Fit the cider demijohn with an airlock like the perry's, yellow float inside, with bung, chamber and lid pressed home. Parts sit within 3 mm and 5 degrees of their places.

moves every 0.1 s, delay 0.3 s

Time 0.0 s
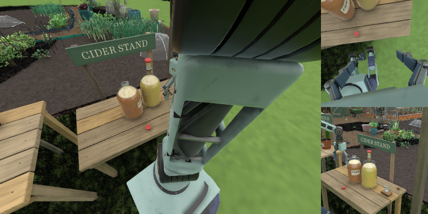C550 R525597355500600501582499557138e515498273

hold
B500499500
B501496500
B502491500
B503486500
B504483500
B505479500
B505476500
B506472500
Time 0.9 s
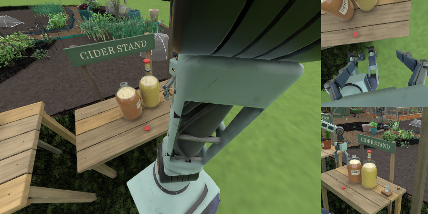C550 R525597355500600501582499557138e515498273

B506469500
B507467500
B507465500
B508464501
B508463501
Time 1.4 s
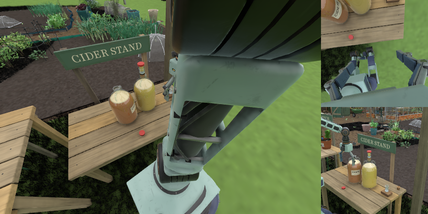C550 R525597355500600501582499557138e515498273

B508462500
B508462500
B508463500
B508464500
B508466500
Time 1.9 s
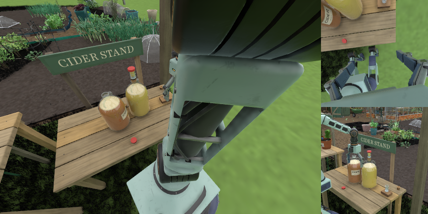C550 R525597355500600501582499557138e515498273

B507468500
B506471500
B505473500
B505477500
B505480500
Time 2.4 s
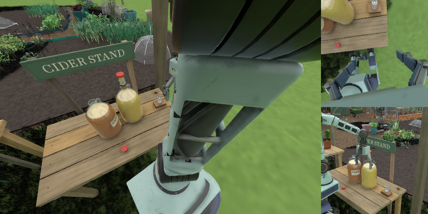C550 R525597355500600501582500557138e515498273

B504484500
B502488500
B501493500
hold
hold
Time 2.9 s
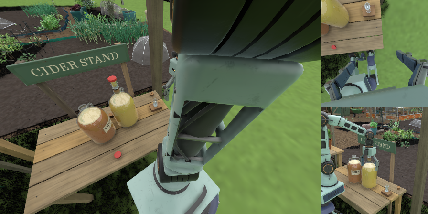C550 R525597355500600501582500557138e515498273

hold
hold
R497505507500500500460
R494511514501500500460
R489519525501500501460
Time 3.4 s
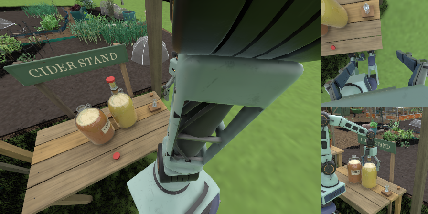C550 R525597355500600501582499557138e515498273

R486524534501501501460
R483529540502501501460
R482531541503500501460
R482531541503500502471
R483531542503501502500
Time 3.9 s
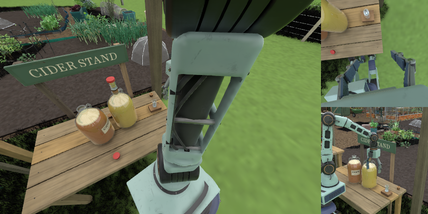C550 R520605366499600501583500556103e514499286

R482531542503501502500
R481531541503500502500
R482531542504500502500
R482531543505500502500
R482531542505500502500
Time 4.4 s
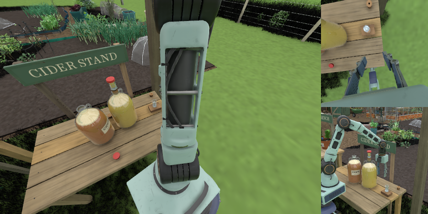C550 R511622389496600505583500555060e510506311

R482532542505500502500
R482531542505500503500
R482532543506500504500
R483532542507500504500
R483532542507499504500
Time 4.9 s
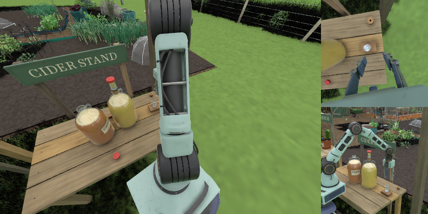C550 R501639411493599511583500555060e507520332

R482532543507499504500
R483532542507499504500
R483531542507499504500
R484530540506499504500
R488529530
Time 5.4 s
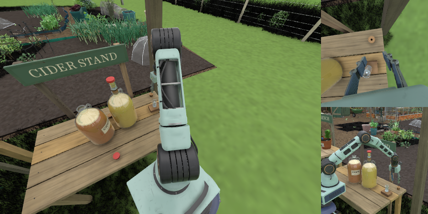C550 R491657435486597520583500556060e506539349

R492526519503500501500
R495518510
R497510505
R499504502
R499503501
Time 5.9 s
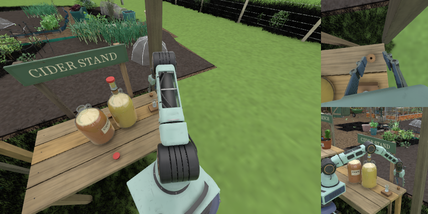C550 R484673452481594527582500557060e506561359

hold
hold
hold
R498502495
R495505490
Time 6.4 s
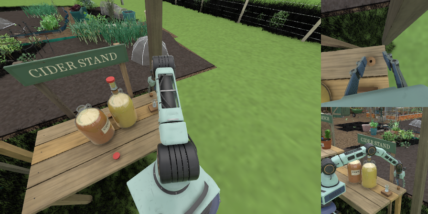C550 R483676453481594528582500557060e505564360

R492510490
R492514494
R494514498500500501500
R497509501
R500505501
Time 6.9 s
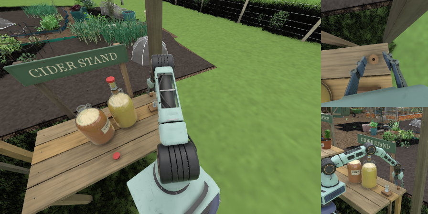C550 R481679450481594528582500557060e504563360

hold
hold
R500499500500500500470
hold
hold
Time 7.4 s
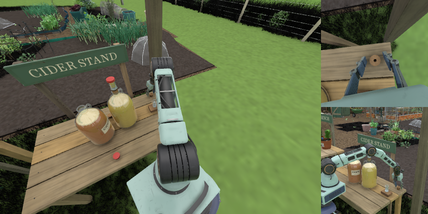C550 R480683450480594528582501557060e504566360

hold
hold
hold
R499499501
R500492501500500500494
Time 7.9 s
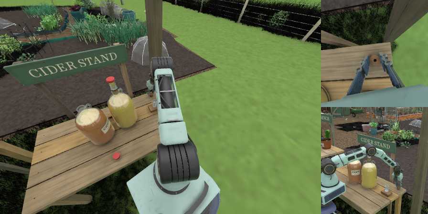C550 R480683450480594528582501557035e504566360

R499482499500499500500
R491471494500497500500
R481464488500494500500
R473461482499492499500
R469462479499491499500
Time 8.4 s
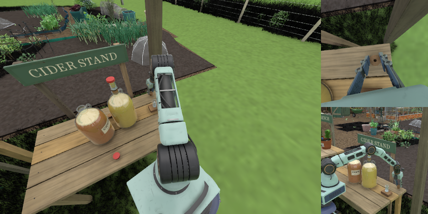C550 R479677450480594528581500558035e504563360

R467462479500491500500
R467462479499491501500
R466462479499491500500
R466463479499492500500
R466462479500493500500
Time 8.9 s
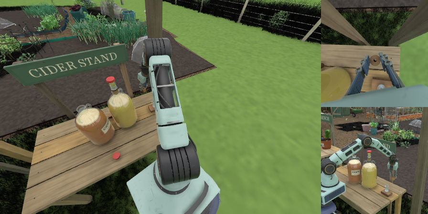C550 R463656440476594525571500570035e499545352

R467462479500493500500
R465462479499494500500
R465463480499495500500
R466463480500496500500
R465462480500497501500
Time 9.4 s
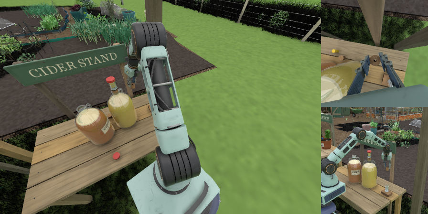C550 R444635428473594521561499580034e494532341

R465462478
R466465476
R468468471
R469470466500499500500
R472474461
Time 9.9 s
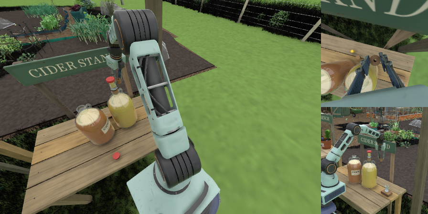C550 R425614416471594520556500583034e487524331

R474477457
R476480455
R476481453
R478483452499499500500
R480485452
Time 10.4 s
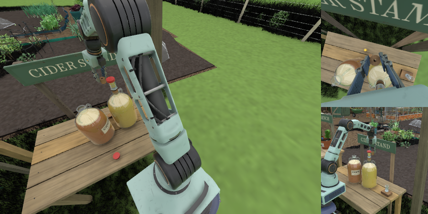C550 R409600395471594520556500583034e483515317

R481487451
R481488449
R482488448500499500500
R484490451
R488498463
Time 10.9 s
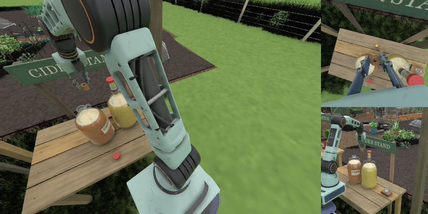C550 R398591369471594519555500583034e484508303

R492507476
R496510488
R499509496
R500506500
R500504501
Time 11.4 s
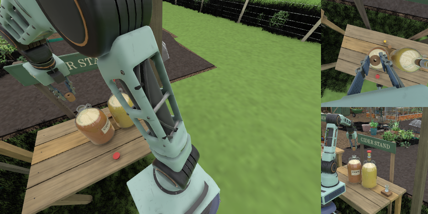C550 R391590348471594519554500584034e485505293

hold
hold
hold
R502507500
R504516500
R506522500
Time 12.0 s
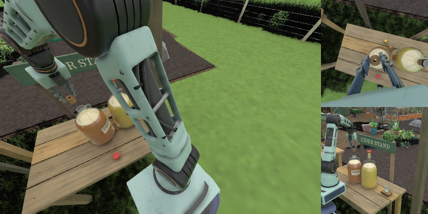C550 R391593348471594519554500584034e484505293

R506523500500499499500
R504520500
R503517500
R502513500
R501511500
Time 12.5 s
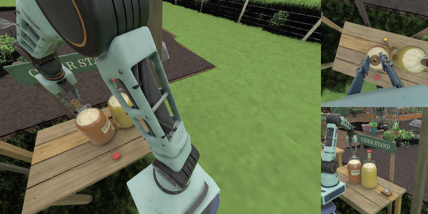C550 R393601348471594519554500584034e484505294

R500512500
R500513500499500500500
R500514499499500499500
R502518499499500498500
R502525499498500497500
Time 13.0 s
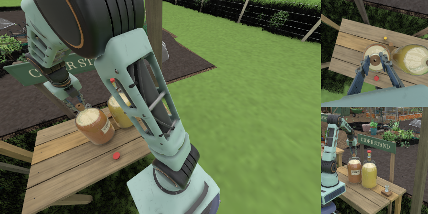C550 R394609348471594518554500584034e482506296

R503530499497500496500
R503531498
hold
hold
R502523499
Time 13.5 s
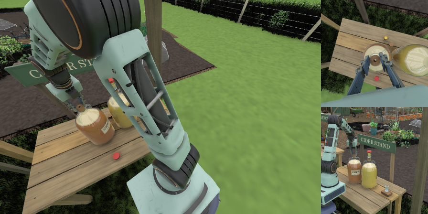C550 R392610349471594518554501584034e479507298

R501516499499500498500
R501508500
R500502500500499500514
R500500500
hold
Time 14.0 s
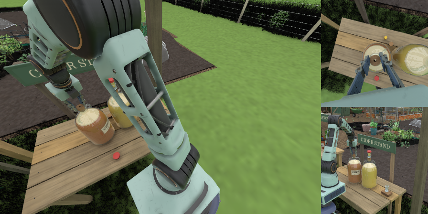C550 R393610349471594518554500584034e481507297

hold
R500499500
R500492500
R501484500500500500512
R511479500
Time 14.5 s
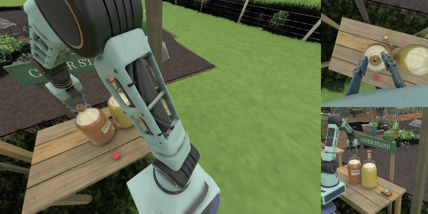C550 R394610348472594517553500585049e482507296

R523479501
R538485503
R548494505500501500500
R552502508
R551506511
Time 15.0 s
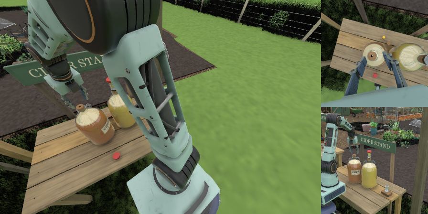C550 R401601348471594518553500585061e487504293

R548510514
R547513517
R545517520
R543520522
R542522525
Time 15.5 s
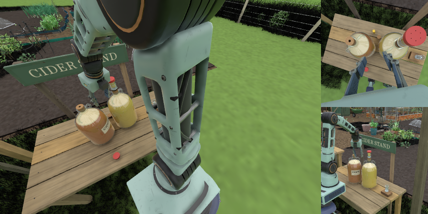C550 R428603354471594518554500584061e502499285

R540523526
R538526527
R536526527
R536527528
R535527528
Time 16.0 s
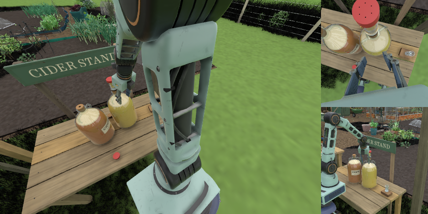C550 R451615367471594518554500584061e504500289

R534528528e498511532
R533529529e500513534
R532530530e504516537
R531530529e507518537
R530530529
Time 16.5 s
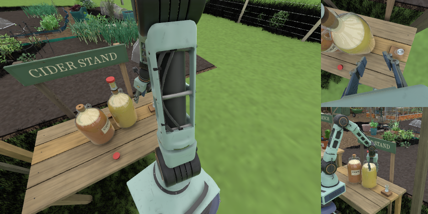C550 R471630383471594518554501584061e503504305

R529531531
R528531531
R524530527
R513528519
R501525510
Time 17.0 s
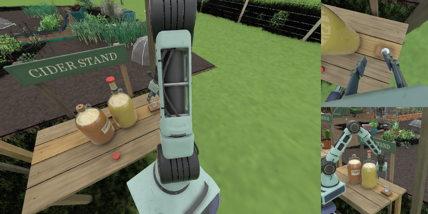C550 R487647399472594517553501584061e508515326

R496517505
R497510502
R498504501
R499502500
hold
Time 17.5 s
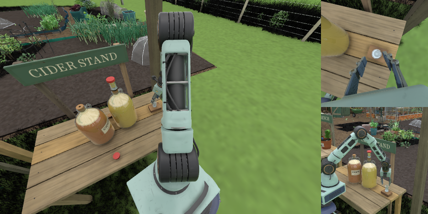C550 R491660407472594518554500584061e512526339

hold
hold
R500503505500500501500
R500507509
R499512508
R497514505
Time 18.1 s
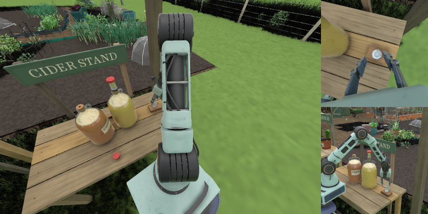C550 R491661407472594518554500584061e512527340

R496515503
R495514503
R496511502
R497508501
R499504500
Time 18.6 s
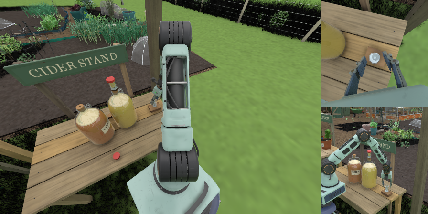C550 R490667410471594518554501584061e513532344

hold
hold
R500500500500500500471
hold
hold
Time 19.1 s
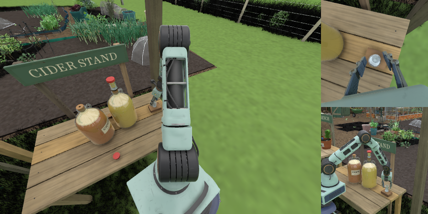C550 R489670411471594518554500584061e513535346

hold
hold
hold
hold
R500500500500500500492
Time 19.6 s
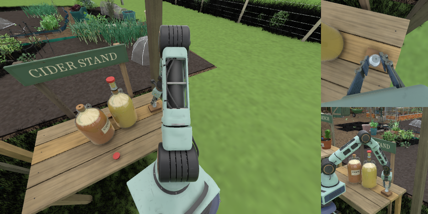C550 R489670411471594518554500584037e513535346

R500495500
R500487500e495492493
R500478500e493486489
R499471500e493482486
R496465493500500500500e493476479
R490460482e491471470
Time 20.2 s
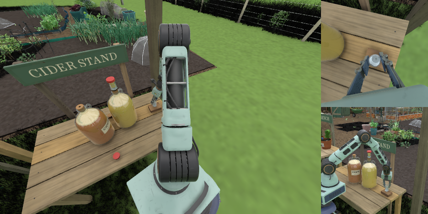C550 R489668411471594518554500584036e512533345

R485456474
R482456472
R481456471
R481457471
R480458471
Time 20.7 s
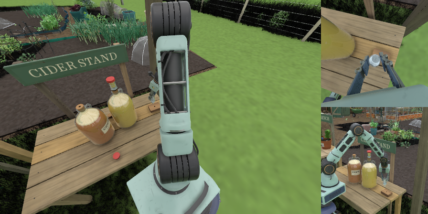C550 R485648404471594519554500584036e507519331

R479458472
R477458472
R476458472
R475460472
R473459472500500501500
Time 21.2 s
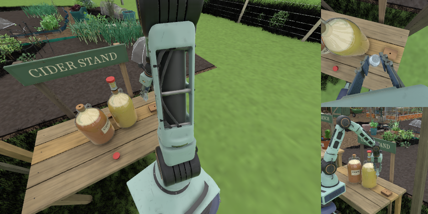C550 R474624388471594519554500584036e504505307

R470461472
R467465474
R462468476
R458471477
R455477478
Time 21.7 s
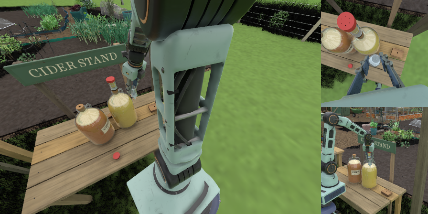C550 R460602373471594520554499584036e508499286

R453480480
R450483481
R448486482
R448489484
R447490485
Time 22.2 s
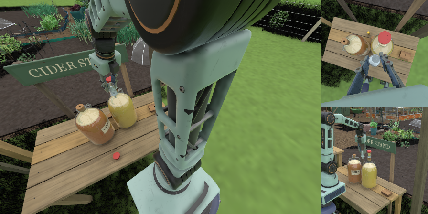C550 R437587360471594519554499584036e508498280

R448492485
R447494486
R456501490
R472511493
R486515496
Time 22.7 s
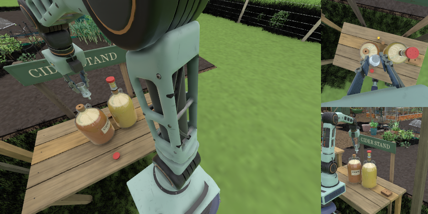C550 R408581351471594519554500584036e497500287

R496512499
R499508500
R500505501
hold
R501501500
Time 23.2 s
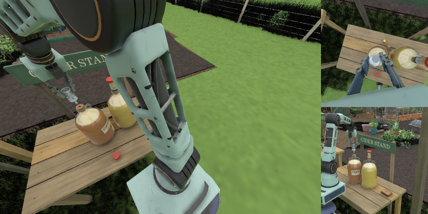C550 R394585348470594519554500584036e489503292

hold
hold
hold
R500504500
R500508500499500499500
R500510499
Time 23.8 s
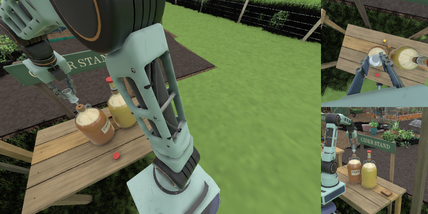C550 R394586348470594519554500584036e489503292

R500510500
R500511500
R500511500
R500512499
R500513500500500499500
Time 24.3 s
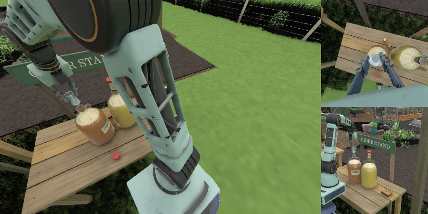C550 R394591348471594518554501584036e488504293

R501515500499500498500
R501515500
R502522499498500497500
R502528499497500496500
R503529499
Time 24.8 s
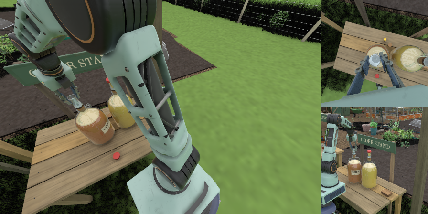C550 R393596348471594518554501584036e486505295

hold
hold
R502521499498500497500
R501514499499500498500
R501507500499500499500
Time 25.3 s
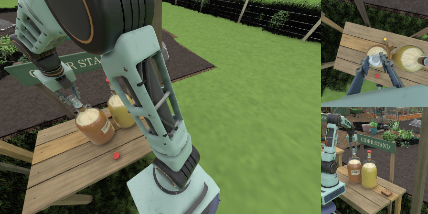C550 R393596349471594518554501584036e485505296

R500501500500500500514
R500500500
hold
hold
R500499500
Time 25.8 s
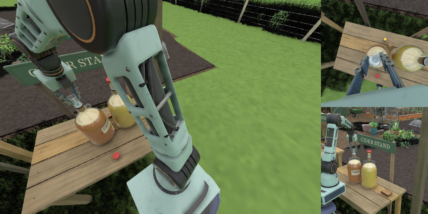C550 R394596348471594518554501584043e487504294

R500493500
R500485500
R500475501
R501470502500498499497
R505477507499493498500
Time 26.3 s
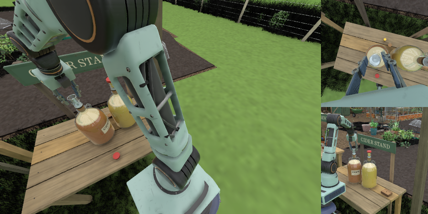C550 R394594348471594518554501584050e487504294

R509489514498488496500
R511497518497486495500
R510500516498486496500
R508500511499489497500
R506499508499492497500
